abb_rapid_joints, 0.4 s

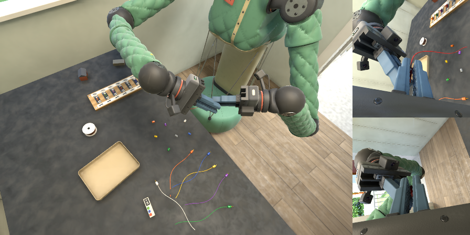R joints 76 10 -71 87 -52 64 10, 671 307 251, -51 75 -41, 53 -10 -84, 7. L joints 14 39 10 131 -96 66 -95, 648 292 249, 59 -77 -23, -30 6 -95, 7. Torso joints 578. Camera 998 452 742, -37 -35 -86, -72 70 3
T_ROB_R: MoveAbsJ [76.5,10.1,-70.8,87.4,-52.4,64.0,10.3], vmax, fine, tool0;
T_ROB_R: g_MoveTo 7.1;
T_ROB_L: MoveAbsJ [14.1,38.8,9.9,131.5,-95.8,65.9,-95.4], vmax, fine, tool0;
T_ROB_L: g_MoveTo 6.8;
Set_torso [577.9];

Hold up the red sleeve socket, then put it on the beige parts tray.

T_ROB_R: MoveAbsJ [76.5,10.3,-70.7,87.3,-52.1,64.7,10.2], vmax, fine, tool0;
T_ROB_R: g_MoveTo 0.2;
T_ROB_L: MoveAbsJ [14.1,38.8,9.6,131.9,-97.1,65.6,-94.4], vmax, fine, tool0;
T_ROB_L: g_MoveTo 0.3;
